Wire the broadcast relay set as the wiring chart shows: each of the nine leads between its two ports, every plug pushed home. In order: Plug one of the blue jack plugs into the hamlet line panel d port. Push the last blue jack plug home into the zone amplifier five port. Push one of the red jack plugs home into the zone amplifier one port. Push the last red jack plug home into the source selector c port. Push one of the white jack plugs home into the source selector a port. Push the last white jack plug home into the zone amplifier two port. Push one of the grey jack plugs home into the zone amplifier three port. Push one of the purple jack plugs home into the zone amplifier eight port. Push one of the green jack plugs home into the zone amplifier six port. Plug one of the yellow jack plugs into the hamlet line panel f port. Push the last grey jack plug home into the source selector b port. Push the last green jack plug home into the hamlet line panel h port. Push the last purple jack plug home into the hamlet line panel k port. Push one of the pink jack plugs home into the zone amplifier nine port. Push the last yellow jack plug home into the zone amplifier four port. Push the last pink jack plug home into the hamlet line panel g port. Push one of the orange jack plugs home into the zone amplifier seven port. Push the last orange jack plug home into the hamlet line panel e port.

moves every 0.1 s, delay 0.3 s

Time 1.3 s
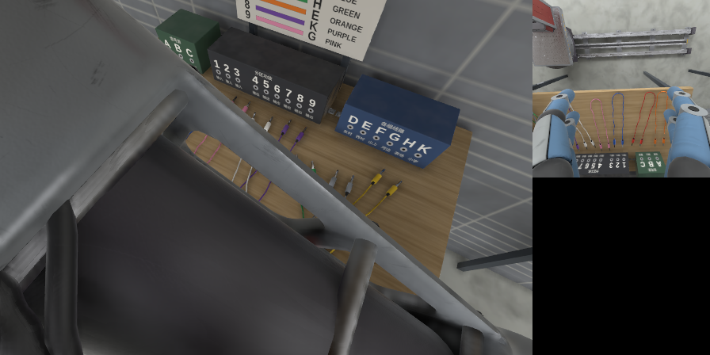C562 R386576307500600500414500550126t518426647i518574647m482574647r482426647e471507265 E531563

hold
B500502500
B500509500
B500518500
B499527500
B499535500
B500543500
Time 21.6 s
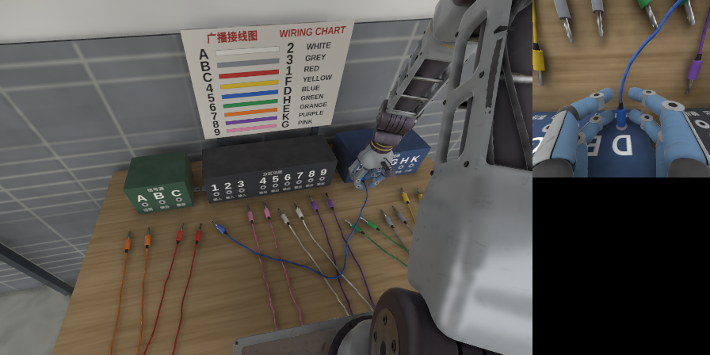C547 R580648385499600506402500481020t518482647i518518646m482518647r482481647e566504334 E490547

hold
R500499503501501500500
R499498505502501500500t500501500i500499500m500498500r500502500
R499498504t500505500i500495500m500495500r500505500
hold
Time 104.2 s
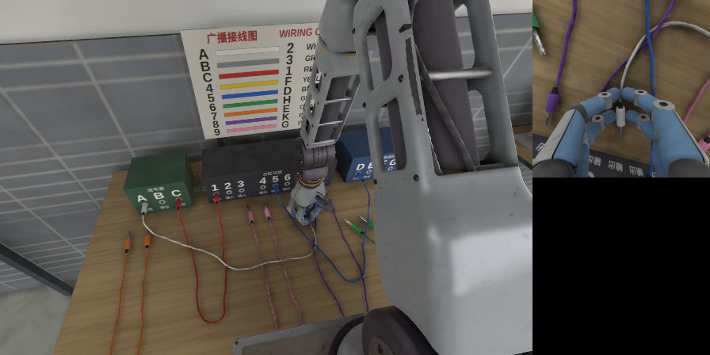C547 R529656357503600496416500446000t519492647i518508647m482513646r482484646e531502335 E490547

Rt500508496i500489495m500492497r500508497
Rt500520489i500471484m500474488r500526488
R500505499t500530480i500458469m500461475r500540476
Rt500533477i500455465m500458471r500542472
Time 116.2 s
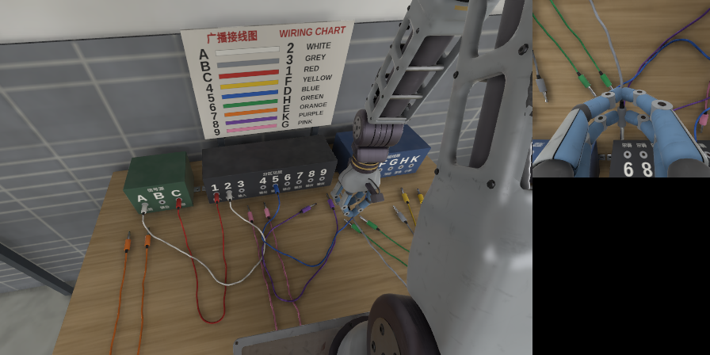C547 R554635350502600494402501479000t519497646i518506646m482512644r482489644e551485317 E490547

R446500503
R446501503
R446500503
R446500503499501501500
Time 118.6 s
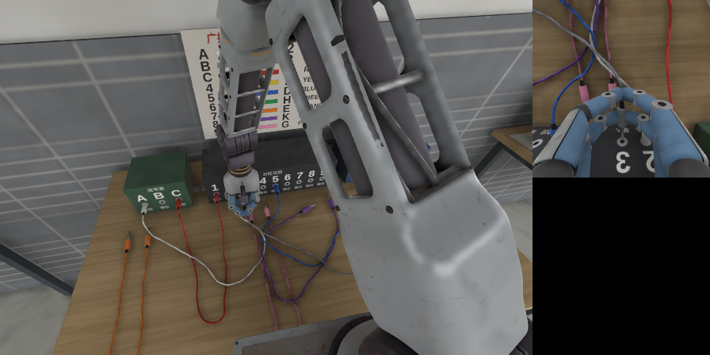C547 R483647359501600496402500480000t519497646i518506646m482512644r482489644e505500324 E490547

R498499514501500500500
R497499517503500501500
R497500516503500501500
R496499516
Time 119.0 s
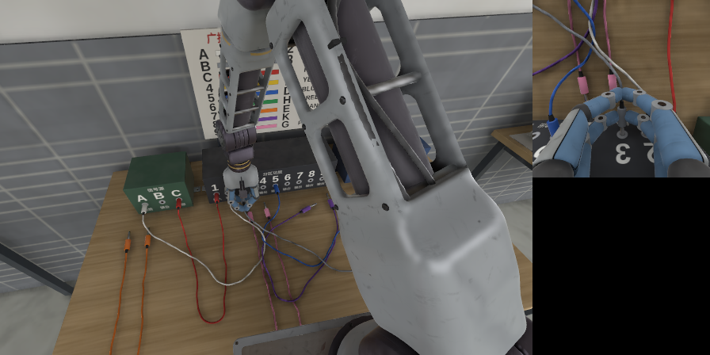C547 R482647363501600495402500480000t519497646i518506646m482512644r482490644e505501325 E490547

R497499513
R498499509
R499499506
R499500501
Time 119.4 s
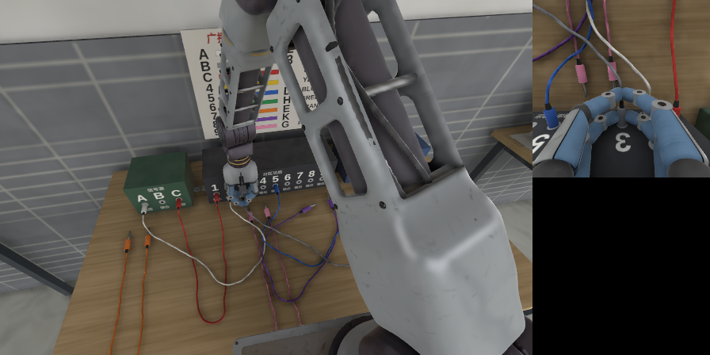C547 R482647368500600497402500480000t519497646i518506646m482512644r482490644e505503327 E490547

R500500499
hold
R500500500501500500500
hold
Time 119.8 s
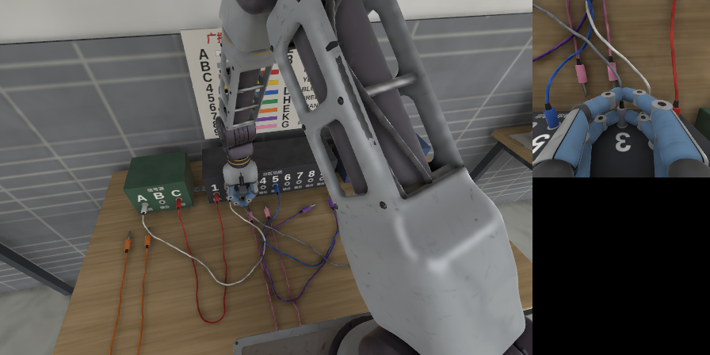C547 R482647367500600498402500480000t519497646i518506646m482512644r482490644e505502327 E490547

hold
Rt499527481i500462471m500466478r500534478
R500499500t499511492i500479487m500480491r500519491
R500498500t500493499i500503498m500499500r500500499
R501496500t500486500i500512500m500506502r500493502
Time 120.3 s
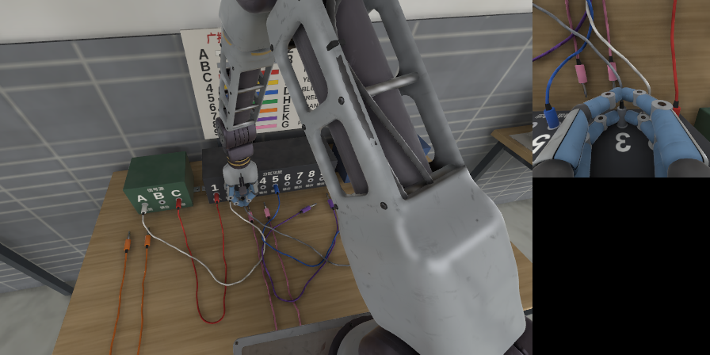C547 R482647367500600499402500480000t519497646i518506646m482512644r482490644e505502326 E490547

R505487497t500485501i500514501m500507502r500492502
R512479493t500494501i500507502m500502502r500497502
R528478490t500498501i500504501m500502501r500498501
R543482490t500497500i500504500m500503500r500496500
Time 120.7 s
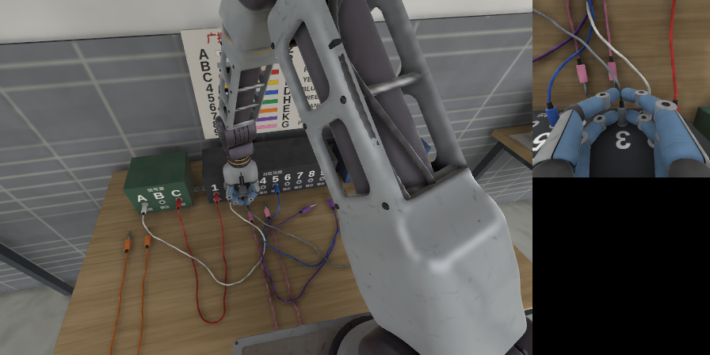C547 R482645367500600499402500480007t519488646i518511645m482515646r482486645e505501326 E490547

R551490492499499500500t500493500i500508500m500507500r500493500
R554497493i500507500
R556500493499499499500m500504500
R556500493
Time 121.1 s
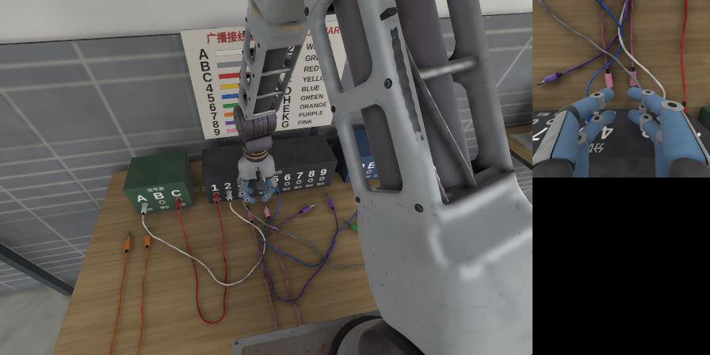C547 R496637363500600499402499480021t519481647i518518646m482519647r482482647e514493321 E490547

R555501494499500499500
R555500494
R555500493499499499500
R556500493
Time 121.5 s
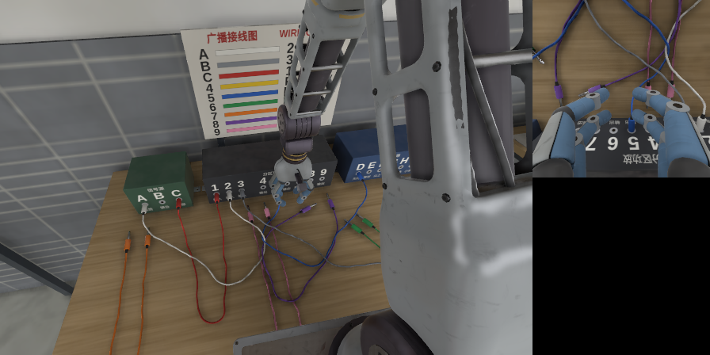C547 R519637360500600498402499479032t519476647i518524647m482524647r482476647e527489320 E490547

R556500494
R555500494499499499500
R555500493
R555500493
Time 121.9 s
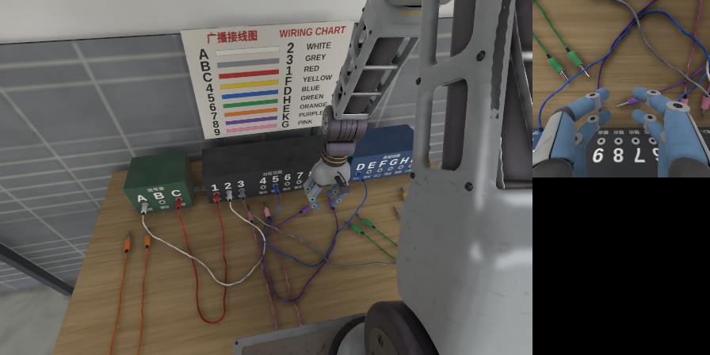C547 R543637358500600497402499478032t519476647i518524647m482524647r482476647e542488321 E490547

R556500493
R555501494499499499500
R555500494
R555500494
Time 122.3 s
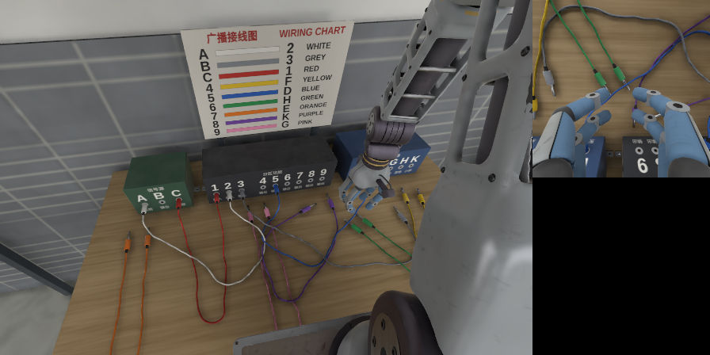C547 R567637355500600496403499477032t519476647i518524647m482524647r482476647e556487319 E490547

R554504493
R550509494499499499500
R537515496
R523517498
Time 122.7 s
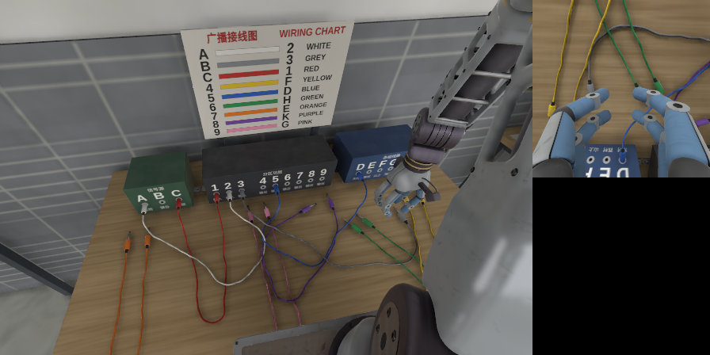C547 R591637352500600496403499476032t519476647i518524647m482524647r482476647e570489317 E490547

R510511499
R503504499
R500500500
hold
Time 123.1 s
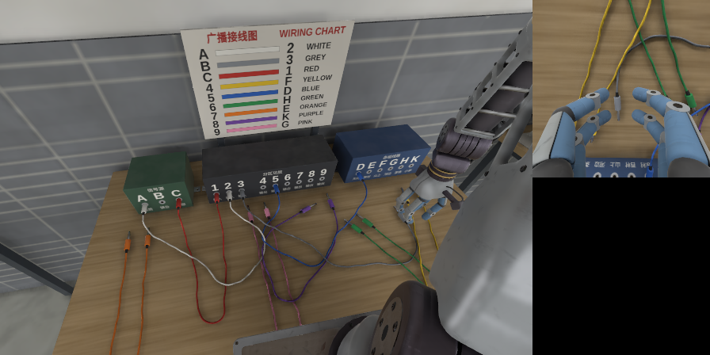C547 R604643350501600494403499475032t519476647i518524647m482524647r482476647e582495318 E490547

R498498501
R492491501
R485483502500501500500
R478483503500507500500
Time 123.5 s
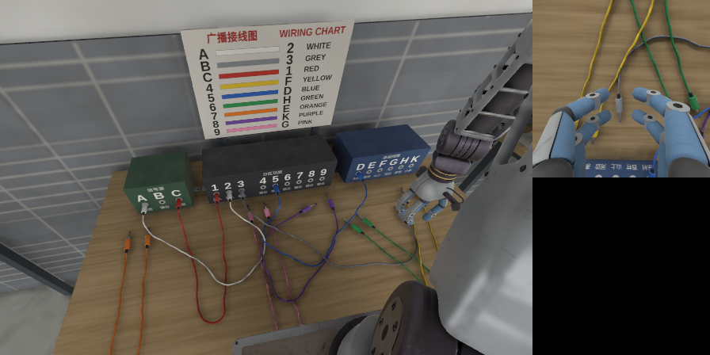C547 R605643350501600495403500475032t519476647i518524647m482524647r482476647e582495318 E490547

R473489504500513500500
R469495505500516500500
R466498505500517500500
R465500505500518500500
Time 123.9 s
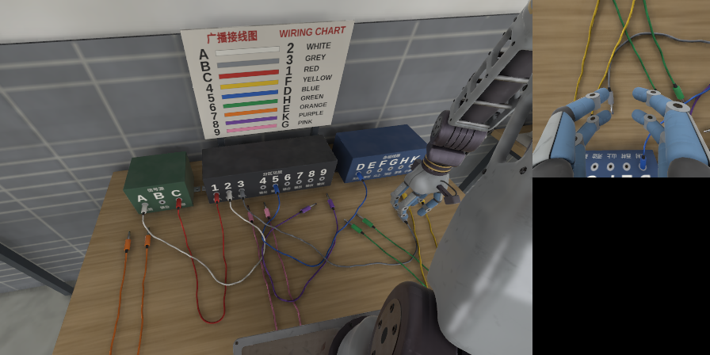C547 R597637351501600495402500482032t519476647i518524647m482524647r482476647e577491316 E490547

R465500505500518501500
R465501504500517501500
R465500504500517500500
R465500505500518500500
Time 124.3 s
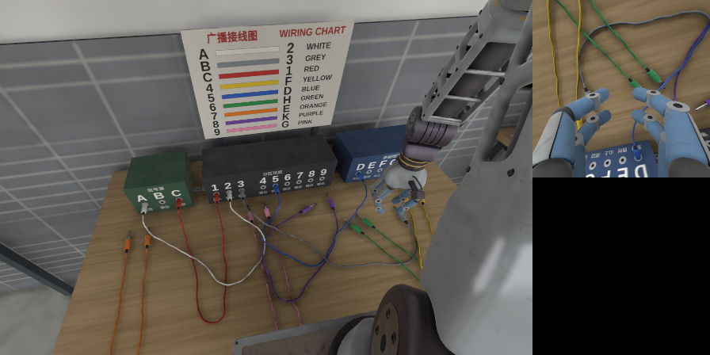C547 R583636354500600494400501508032t519476647i518524647m482524647r482476647e569489317 E490547

R465500505501518501500
R465501505501517501500
R465500505500517501500
R466500505500517501500
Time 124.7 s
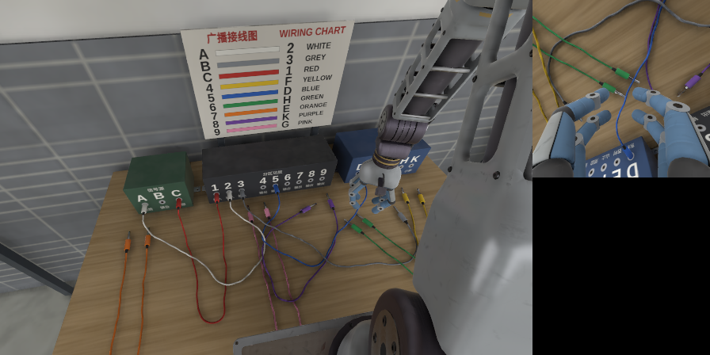C547 R568637355499600495406501533032t519476647i518524647m482524647r482476647e560488319 E490547

R466500505500517500500
R465500505500517500500
R465500505500518501500
R466500504500518501500
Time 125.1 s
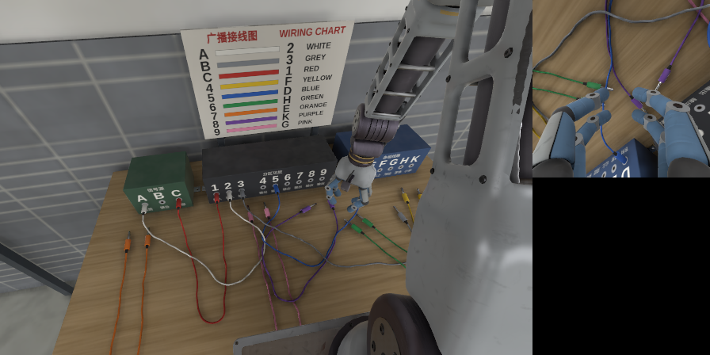C547 R553637357497600496417500556032t519476647i518524647m482524647r482476647e552488320 E490547

R466502504500517500500
R468505505500515500500
R471509504500513501500
R477514503500508501500
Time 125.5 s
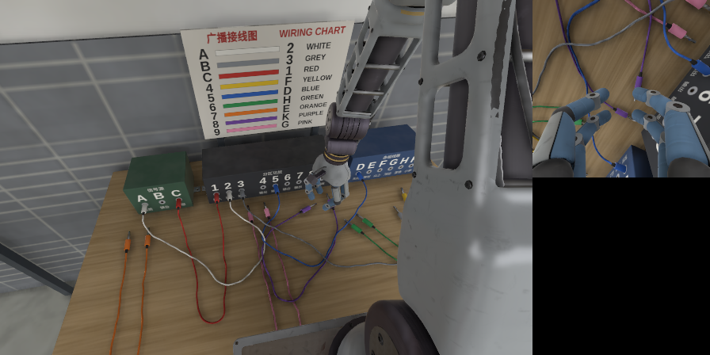C547 R538637359496600496435500576032t519476647i518524647m482524647r482476647e543488321 E490547

R483516502
R490511502
hold
hold
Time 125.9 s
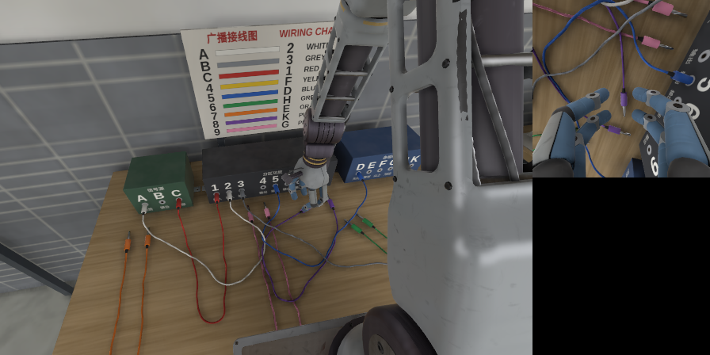C547 R527641361496600497447501585032t519476647i518524647m482524647r482476647e535491324 E490547

hold
R501508500t500504500i500497500m500496500r500504500
R501517500t500503499i500496499m500495499r500505499
R501523501t500513496i500481494m500481493r500519493
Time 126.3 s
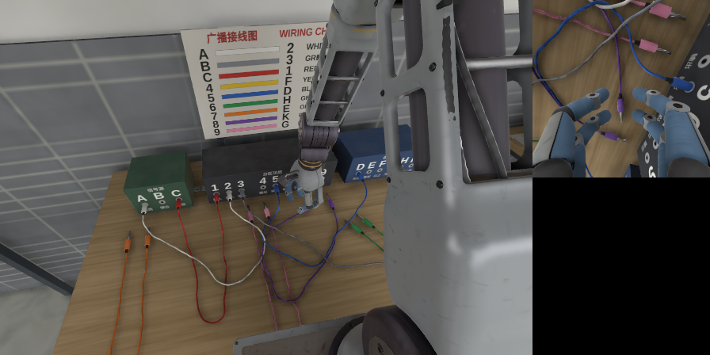C547 R525643361496600497447500585032t519476647i518524647m482524647r482476647e533493327 E490547

R501523501501499500500t500502500i500498500m500498500r500502500
R501522500t500503500i500496499m500495499r500505499
R501519500t500496502i500506503m500507503r500493503
R501511501
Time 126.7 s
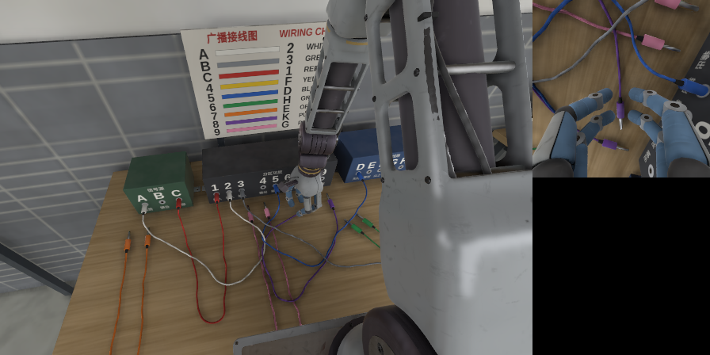C547 R526651361496600497447500585015t519484645i518515644m482513644r482487644e533497331 E490547

hold
R500503500t500502501i500498501m500500502r500499502
Rt500504500i500496500m500499502r500501502
hold
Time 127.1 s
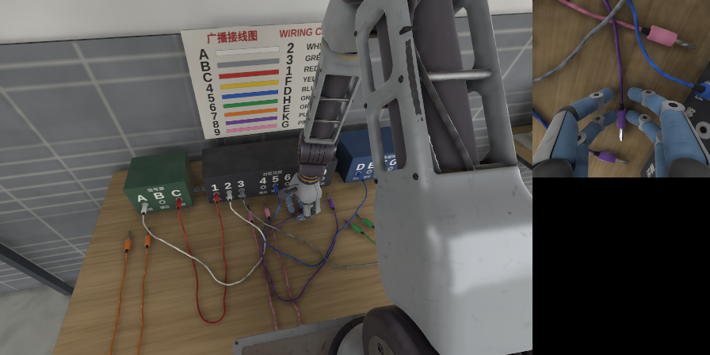C547 R526656362496600498446500584020t519482646i518518646m482514645r482486645e533503336 E490547

Rt500505500i500495500m500503501r500497501
Rt500504500i500495500r500497501
Rt500504500
Rt500505500i500495500
Ri500495500
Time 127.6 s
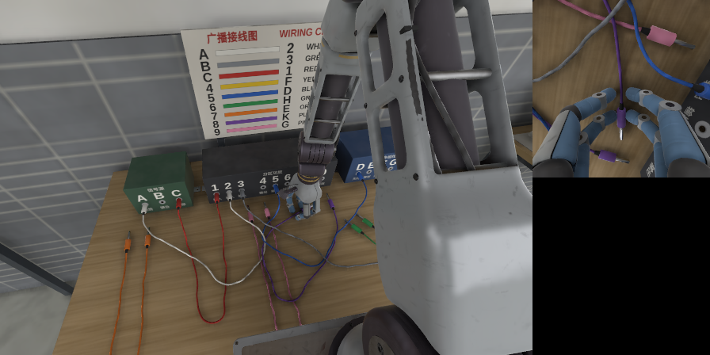C547 R526656362496600498447499584012t519486646i518514646m482514646r482486646e533502336 E490547

Rt500504500i500495500
Rt500505500i500495500
Ri500495500
Rt500506500i500494500
